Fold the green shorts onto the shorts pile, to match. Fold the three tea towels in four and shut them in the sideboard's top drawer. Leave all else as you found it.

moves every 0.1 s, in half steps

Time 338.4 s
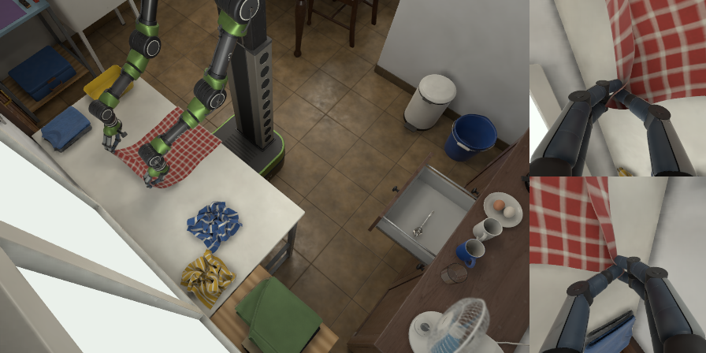C565 R304870458472582449461442428000t500499644i512504647m488504647e361785541 L356871413447582478576558531000t500503644i512497647m488497647e435787474

hold
hold
hold
R502498504
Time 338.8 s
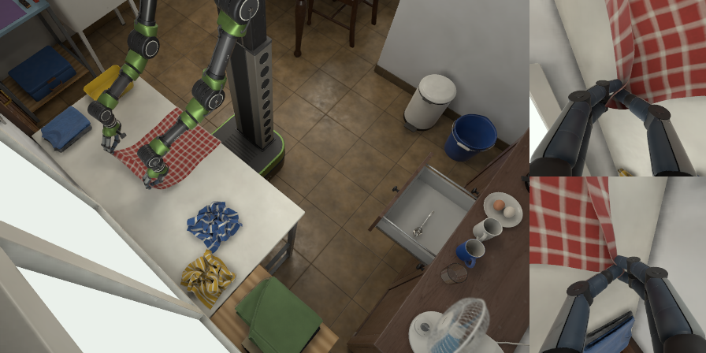C565 R303870458472582449461442428000t500499644i512504647m488504647e360784539 L356871412447582478576558531000t500503644i512497647m488497647e434786473

hold
hold
L500498500
hold
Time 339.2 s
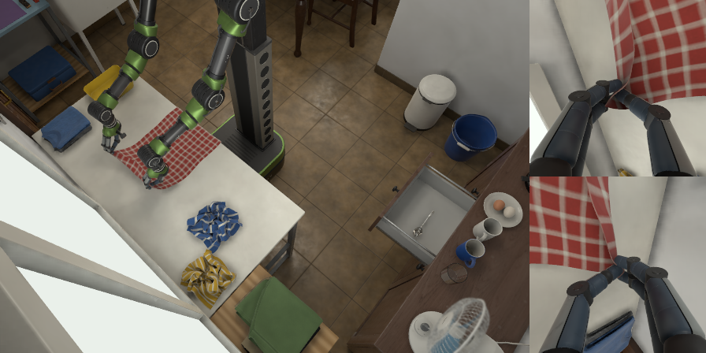C565 R303870458472582449461442428000t500499644i512504647m488504647e360784539 L355871412447582478576558531000t500503644i512497647m488497647e434786473

R506492506 L504492505
R511486513 L509484512500502500500
R520476525 L518474522
R528466535 L525462528500504500500
